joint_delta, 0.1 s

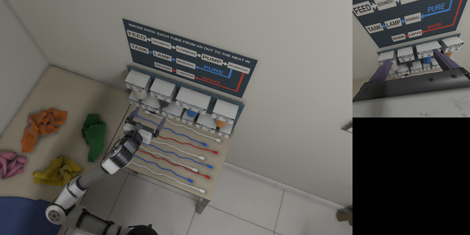R joints -87 91 50 129 104 60 -41, 714 99 471, 93 -19 -32, -19 -98 4, 110. Torso joints 622. Base. Camera 274 -125 1535, 39 10 -91, 24 -97 -1

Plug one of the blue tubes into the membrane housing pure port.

R447494552545521478489500
